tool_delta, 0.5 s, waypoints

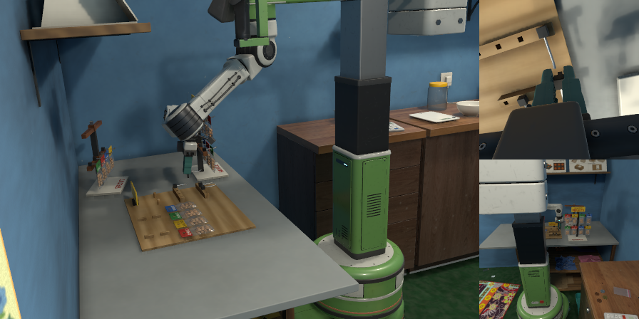R -242 569 1767, -17 99 -3, -23 -1 97, 13. Base. Camera 1459, -2 29 96, 100 6 0

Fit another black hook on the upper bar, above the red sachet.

R680534416492510541495 B500500500
